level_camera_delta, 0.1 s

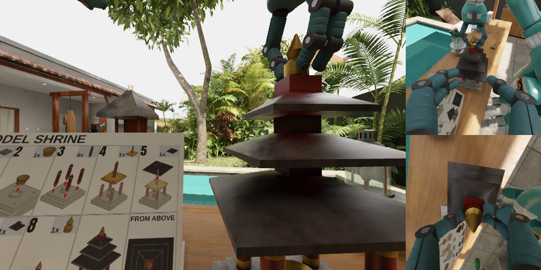R 121 -92 238, 0 100 0, 24 0 -97, 34, tips 0 -26 145, 12 25 147, -12 25 146. L -115 -171 181, 83 53 19, 22 1 -98, 50, tips 0 34 145, 12 -33 147, -12 -33 147. Base. Head -18 0. Camera 1110, 0 0 100, 100 0 0

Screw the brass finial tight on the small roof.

R499501500499440500501t500500500i500500500m500500500 L500501500500500500501t500500500i500500500m500500500 B500500500
